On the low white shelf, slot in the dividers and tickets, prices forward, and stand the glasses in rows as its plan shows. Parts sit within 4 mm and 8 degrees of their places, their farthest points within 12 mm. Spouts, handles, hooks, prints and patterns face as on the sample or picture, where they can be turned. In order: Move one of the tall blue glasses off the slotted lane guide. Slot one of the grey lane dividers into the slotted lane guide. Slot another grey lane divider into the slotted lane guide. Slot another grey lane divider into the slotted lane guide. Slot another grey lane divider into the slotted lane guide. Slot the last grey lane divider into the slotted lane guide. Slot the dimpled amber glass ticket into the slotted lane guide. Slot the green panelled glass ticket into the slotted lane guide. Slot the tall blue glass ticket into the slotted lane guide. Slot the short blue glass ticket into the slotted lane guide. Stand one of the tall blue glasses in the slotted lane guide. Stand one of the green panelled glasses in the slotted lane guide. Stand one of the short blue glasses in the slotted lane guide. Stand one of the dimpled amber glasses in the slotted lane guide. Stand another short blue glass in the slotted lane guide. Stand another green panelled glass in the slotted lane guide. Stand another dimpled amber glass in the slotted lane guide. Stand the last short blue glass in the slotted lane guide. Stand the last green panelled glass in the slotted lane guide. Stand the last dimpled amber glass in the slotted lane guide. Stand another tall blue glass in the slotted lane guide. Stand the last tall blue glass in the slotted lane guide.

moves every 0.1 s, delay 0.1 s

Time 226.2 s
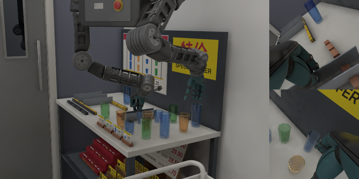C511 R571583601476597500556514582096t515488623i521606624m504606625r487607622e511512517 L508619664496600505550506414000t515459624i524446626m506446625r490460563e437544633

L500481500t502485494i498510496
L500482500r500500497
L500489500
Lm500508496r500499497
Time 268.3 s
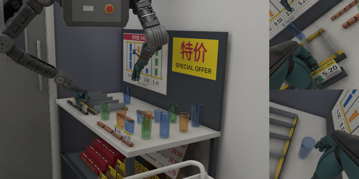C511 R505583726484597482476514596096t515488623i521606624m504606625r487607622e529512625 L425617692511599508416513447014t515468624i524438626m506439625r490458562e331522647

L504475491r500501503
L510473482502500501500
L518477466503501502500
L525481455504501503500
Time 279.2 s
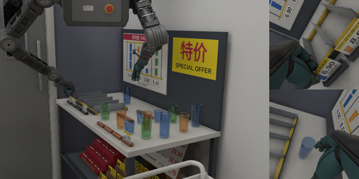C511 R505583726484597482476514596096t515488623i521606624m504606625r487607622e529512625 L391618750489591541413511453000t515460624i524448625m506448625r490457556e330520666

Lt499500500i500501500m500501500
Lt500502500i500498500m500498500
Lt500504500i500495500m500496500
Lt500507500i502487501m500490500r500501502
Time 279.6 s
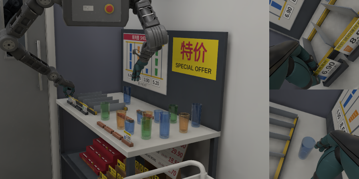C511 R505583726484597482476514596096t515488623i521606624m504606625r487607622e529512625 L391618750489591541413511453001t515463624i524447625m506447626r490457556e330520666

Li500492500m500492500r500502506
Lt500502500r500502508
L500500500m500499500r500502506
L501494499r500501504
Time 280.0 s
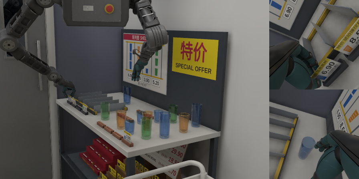C511 R505583726484597482476514596096t515488623i521606624m504606625r487607622e529512625 L391618750489591541413511453015t515468624i524438625m506438626r490459562e330520666

L502483498
L506474492499500499500t500501500r500500502
L515471482
L525475470498500498500
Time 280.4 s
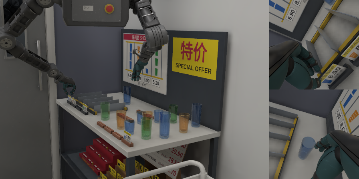C511 R505583726484597482476514596096t515488623i521606624m504606625r487607622e529512625 L393611748490591540413511453014t515468624i524438625m506438626r490460565e327518664

L534481460498500498500
L537486456498500497500
L538491453497501497500e507508472
L537494452497501497500e509508473
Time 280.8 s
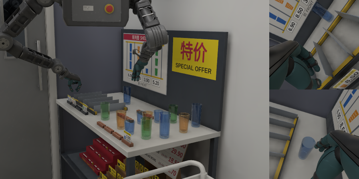C511 R505583726484597482476514596096t515488623i521606624m504606625r487607622e529512625 L406603732493592538413513452015t515468624i524438625m506438626r490460566e327519654

L537496452497500497500e511509471
L537497450498500497500
L536498450498500497500
L535498450497501497500
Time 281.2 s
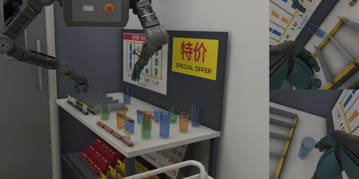C511 R505583726484597482476514596096t515488623i521606624m504606625r487607622e529512625 L421602713497594534413515453015t515468624i524438625m506438626r490460566e332522642

L534498450497501498500
L534498450497501498500
L533498448497500497500
L533498448497500497500
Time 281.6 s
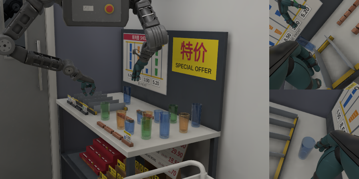C511 R505583726484597482476514596096t515488623i521606624m504606625r487607622e529512625 L435601692501595531413516453015t515468624i524438625m506438626r490460566e339525629

L532498447498500497500e521497466
L531499447498500497500e521495467
L530499446497501497500e522492465
L529498446497501497500e524489464
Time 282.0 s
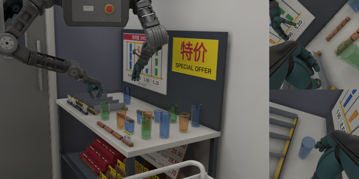C511 R505583726484597482476514596096t515488623i521606624m504606625r487607622e529512625 L448600672505596528414518452015t515468624i524438625m506438626r490460566e347523615

L529498446497501497500
L528498446497500497500
L527498446497500498500
L527498445497500498500e527478468
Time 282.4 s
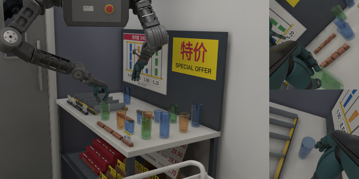C511 R505583726484597482476514596096t515488623i521606624m504606625r487607622e529512625 L460599650509597524415519452015t515468624i524438625m506438626r490460566e357518601

L526499444498501497500e520484478
L525499444498501497500e513492489
L524498444498501497500e509498495
L523498445497500497500
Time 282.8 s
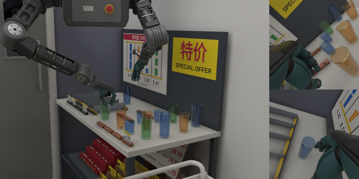C511 R505583726484597482476514596096t515488623i521606624m504606625r487607622e529512625 L471598627512597520415521452015t515468624i524438625m506438626r490460566e366512591

L523498444497500497500
L522499444497500497500
L521500443497501497500
L520503442497501497500
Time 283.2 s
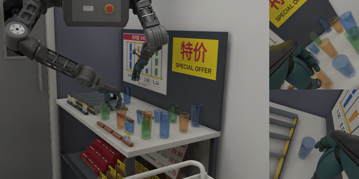C511 R505583726484597482476514596096t515488623i521606624m504606625r487607622e529512625 L480598605516597517416522451015t515468624i524438625m506438626r490460566e371513591

L520506442497501498500
L518510445497500498500
L517515448497500497500
L512521459
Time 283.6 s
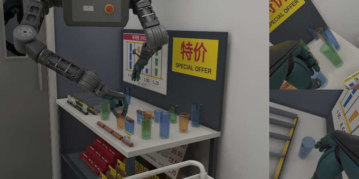C511 R505583726484597482476514596096t515488623i521606624m504606625r487607622e529512625 L488601582519597513416523451015t515468624i524438625m506438626r490460566e380516592

L508524474498501499500
L504520487
hold
hold
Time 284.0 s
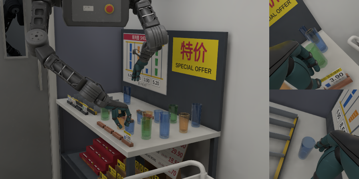C511 R505583726484597482476514596096t515488623i521606624m504606625r487607622e529512625 L491609573521597512416524451015t515468624i524438625m506438626r490460566e393520595

L499500499
hold
L500502500
L502508501
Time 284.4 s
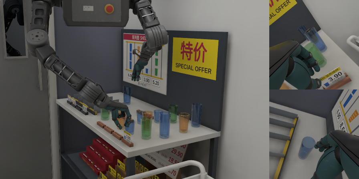C511 R505583726484597482476514596096t515488623i521606624m504606625r487607622e529512625 L490609572521597511416524451015t515468624i524438625m506438626r490460566e393520596

L504515502
L505519503
L504519503
L502512502
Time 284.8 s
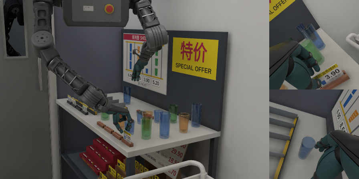C511 R505583726484597482476514596096t515488623i521606624m504606625r487607622e529512625 L492615573521597511416524451015t515468624i524438625m506438626r490460566e398522598

hold
L500500500500500500500
L500500500t500495500i500505500m500506500
hold
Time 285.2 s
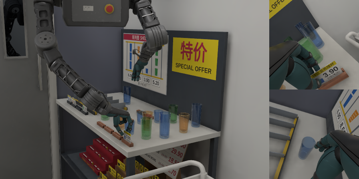C511 R505583726484597482476514596096t515488623i521606624m504606625r487607622e529512625 L492617574521597511416524451015t515468624i524438625m506439626r490460566e401523600

Lt500495500i499506500m500506500
Lt500496500i499506500m500506500
Lt500496500i500506500m500505500
Lt500496500
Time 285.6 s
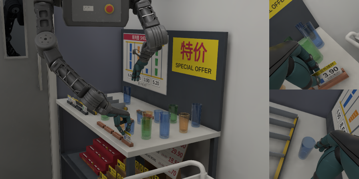C511 R505583726484597482476514596096t515488623i521606624m504606625r487607622e529512625 L492617574521597511416524451001t515462624i524446626m506447626r490460566e402523600

Lt500498499i500502499m500502499
Lt501493497i499503498m500503497r500500499
Lt501489496i498504498m500505497r500500497
Lt502488496i498505498m500505497
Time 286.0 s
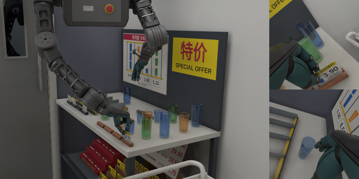C511 R505583726484597482476514596096t515488623i521606624m504606625r487607622e529512625 L492617574521597511416524451000t515461624i524448625m506448625r490460565e402523600

L500499500r500500497
L500494500m499506497r500500497
L500489500
L500485499r500500497
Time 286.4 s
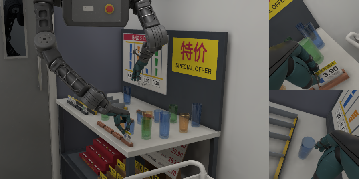C511 R505583726484597482476514596096t515488623i521606624m504606625r487607622e529512625 L492616574521597511416524451000t515460624i523448625m507448625r490460561e401523600

L500486499
L501491500r500499497
L500497500
hold
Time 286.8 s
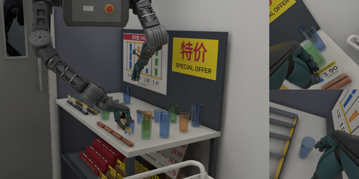C511 R505583726484597482476514596096t515488623i521606624m504606625r487607622e529512625 L492611573521597511416524451000t515461624i523448625m506448625r490459558e396521597

Lt501490496r500499499
hold
L500493502
L499481504t501490497r500499499e484490489
L497470510e472485483
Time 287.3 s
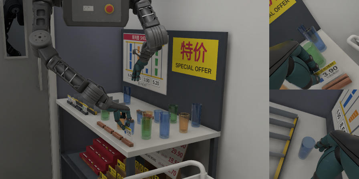C511 R505583726484597482476514596096t515488623i521606624m504606625r487607622e529512625 L492610574521597511416524451000t515461624i523448625m506448625r490458557e395521597

L494464520499500500500e465482482
L491465534e461483486
L487470545499500500500
L485479552499500501500
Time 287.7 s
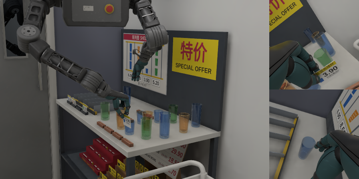C511 R505583726484597482476514596096t515488623i521606624m504606625r487607622e529512625 L490597581521597510416523451000t515461624i523448625m506448625r490457556e383514590

L484485555e472492499
L483490556499500500500e473502507
L481494556499500500500e474508513
L480497556e477508513
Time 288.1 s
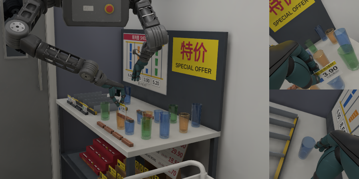C511 R505583726484597482476514596096t515488623i521606624m504606625r487607622e529512625 L484590602520598508416522451000t515461624i523448625m506448625r490457556e371511589

L479498554499500501500e478510516
L477500555499500501500e477514522
L476500554498500501500e476515525
L475501553e475516529
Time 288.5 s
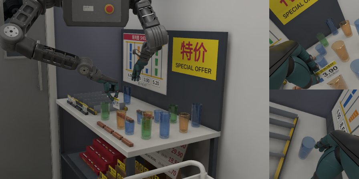C511 R505583726484597482476514596096t515488623i521606624m504606625r487607622e529512625 L475589624520598506416520450000t515461624i523448625m506448625r490457556e361515596

L474500552498500500500e474516534
L473500552498501500500e473514538
L472500552m500505498e473512539
L471500550498500501500e474509540
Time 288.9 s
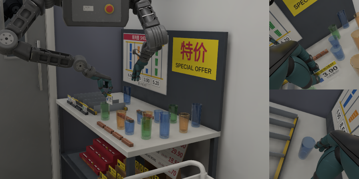C511 R505583726484597482476514596096t515488623i521606624m504606625r487607622e529512625 L465589645519598504415519450000t515461624i523448625m506448625r490457556e351521609

L470500549498500501500
L469500549498500501500
L468501549
L467500549498500500500
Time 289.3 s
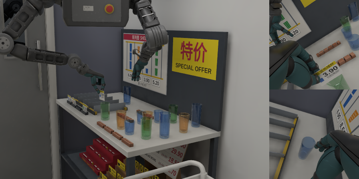C511 R505583726484597482476514596096t515488623i521606624m504606625r487607622e529512625 L453590664518598501415517450000t515461624i523448625m507448625r490457556e340524625

L466501548
L465501548498500501500
L465502546498500501500
L464505545
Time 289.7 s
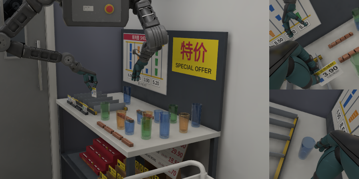C511 R505583726484597482476514596096t515488623i521606624m504606625r487607622e529512625 L439590683518598499415515450000t515461624i523448625m507448625r490457556e330520640

L463508544498501500500
L463514542
L464519541498500501500i500504498
L468528534498500501500
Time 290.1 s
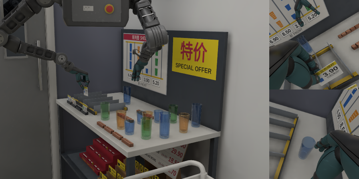C511 R505583726484597482476514596096t515488623i521606624m504606625r487607622e529512625 L424593701517598497414513451000t515461624i523448625m507448626r490457556e322513654

L475534526
L483536517
L492533508
L497524503
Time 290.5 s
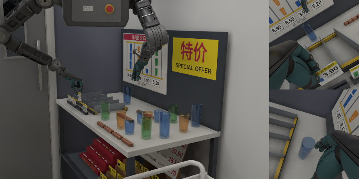C511 R505583726484597482476514596096t515488623i521606624m504606625r487607622e529512625 L413605712517599495414512450000t515460624i524448625m507448626r490457556e321510666

L500512500
hold
hold
L500500500
